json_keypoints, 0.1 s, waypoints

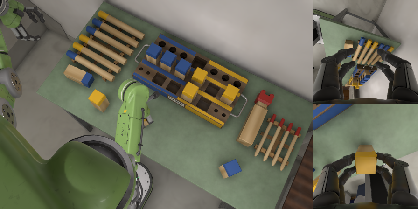R 336 -80 112, 0 0 -100, -43 -90 0, 42, tips 18 -28 146, 18 29 146, -18 29 146, -18 -28 146. L 414 424 229, 24 -28 -93, 93 33 14, 52, tips 19 34 146, 18 -34 146, -18 -34 146, -18 34 146. Base. Camera 110 -306 1199, 26 17 -95, 50 -87 -2
{"right": {"points": [335.3, -79.7, 231.8, 348.9, -51.7, 111.8, 322.2, -107.3, 111.7], "thumb": [18.3, -28.2, 145.9], "index": [18.4, 29.5, 145.9], "middle": [-18.4, 29.3, 145.8], "ring": [-18.4, -28.5, 145.9]}, "left": {"points": [384.9, 458.0, 340.0, 447.8, 436.3, 233.8, 380.6, 412.3, 223.4], "thumb": [18.7, 34.0, 146.3], "index": [18.4, -34.1, 146.5], "middle": [-18.4, -33.9, 146.5], "ring": [-18.4, 34.0, 146.3]}, "base": [0.0, 0.0, 0.000]}

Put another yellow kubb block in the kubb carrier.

{"right": {"points": [339.3, -81.7, 272.7, 349.3, -60.4, 152.8, 329.3, -102.8, 152.7], "thumb": [18.3, -6.4, 138.1], "index": [18.4, -2.5, 133.3], "middle": [-18.4, -2.7, 133.3], "ring": [-18.4, 2.3, 134.0]}, "left": {"points": [384.3, 457.5, 340.5, 447.0, 435.8, 234.3, 380.0, 411.8, 224.0], "thumb": [18.7, 33.8, 146.3], "index": [18.4, -34.9, 146.5], "middle": [-18.4, -34.8, 146.5]}, "base": [0.1, -0.3, 0.000]}
